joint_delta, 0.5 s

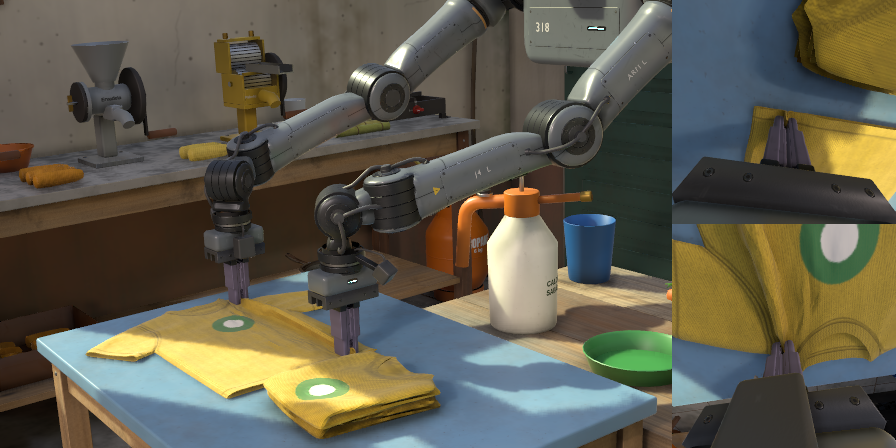R joints 50 5 -7 28 -35 -74 -59, 651 -237 794, 1 1 -100, 100 8 1, 4. L joints 42 -7 -12 39 -17 -81 -56, 626 95 795, 0 0 -100, 100 7 0, 4. Torso joints 469. Base. Camera 1320 1324 1337, -47 -85 -24, -86 50 -6

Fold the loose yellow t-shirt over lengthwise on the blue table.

R500499492492507506498502 L500501498491501508500501 T508
